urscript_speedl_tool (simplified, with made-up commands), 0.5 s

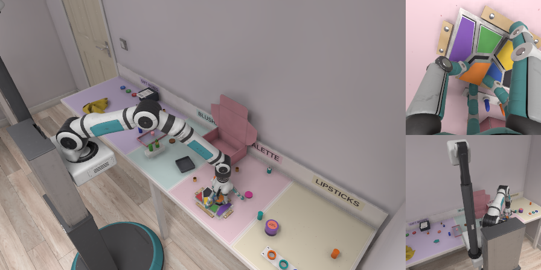R 70 1171 883, 0 100 0, -26 0 96, 32, tips 0 -24 146, 89 -29 145, 15 20 146, -14 19 146, -98 -32 142. Base. Camera 1213, -2 65 76, 100 2 0

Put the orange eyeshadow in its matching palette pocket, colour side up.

speedl(in_tool([-0.002, 0.001, 0.008, 0.00, 0.00, 0.02]), a=5)
rq_move(226)
set_thumb([0.000, 0.000, 0.000])
set_index([0.000, 0.000, 0.000])
set_middle([0.000, 0.000, 0.000])
set_ring([0.000, 0.000, 0.000])
set_little([0.000, 0.000, 0.000])
set_base([0.000, 0.000, 0.000])
